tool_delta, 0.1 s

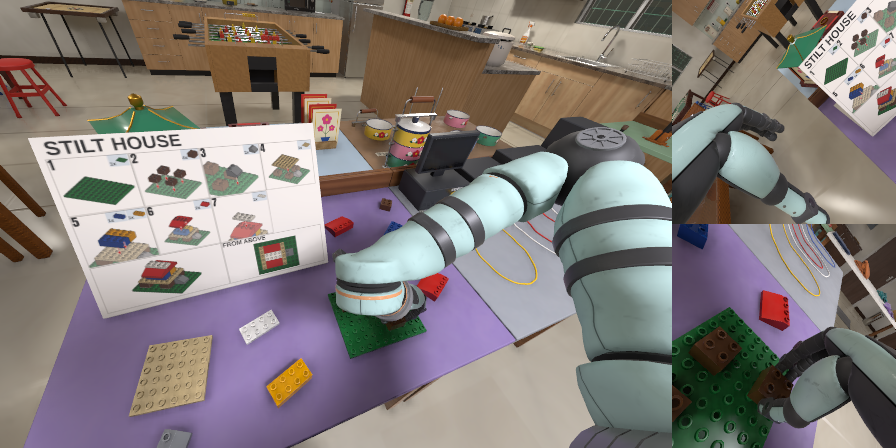R 151 420 207, 1 100 0, 94 0 34, 26, tips 13 20 104, 18 58 105, 3 59 105. L -406 89 34, 0 100 0, 34 0 -94, 81, tips 13 10 103, 18 -89 104, 3 -90 105. Base. Head -21 29. Camera 1243, 7 69 72, 99 -10 0

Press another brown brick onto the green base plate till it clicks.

R500500500500500500485t502523492i498483495m500491497 L500500500 B500500500 E501500
